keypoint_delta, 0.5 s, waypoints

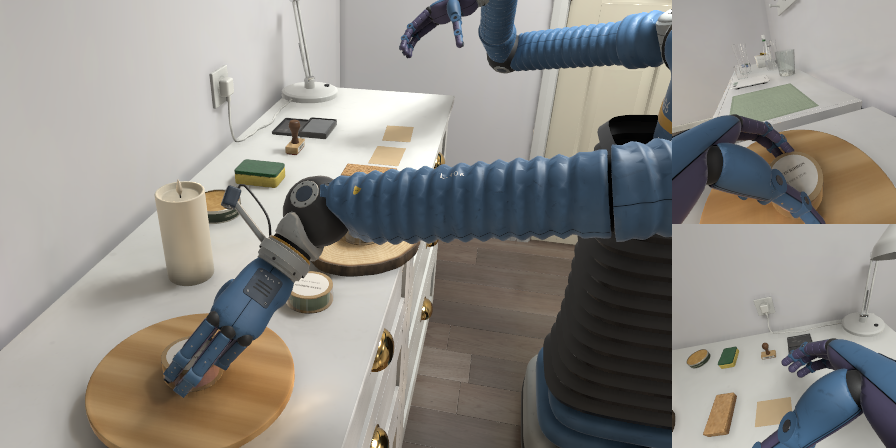R 209 315 1382, -35 63 -69, -79 19 58, 116, tips 15 -27 139, 23 111 142, 6 111 142, -11 111 137. L -177 502 576, -59 81 3, 17 9 98, 76, tips 16 10 142, 24 -80 143, 6 -81 143, -9 -36 58. Camera 1380, 0 48 88, 100 1 0

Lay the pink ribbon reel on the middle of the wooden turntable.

L500502500501500503499498494t501500501i500498500m500499500r500500500
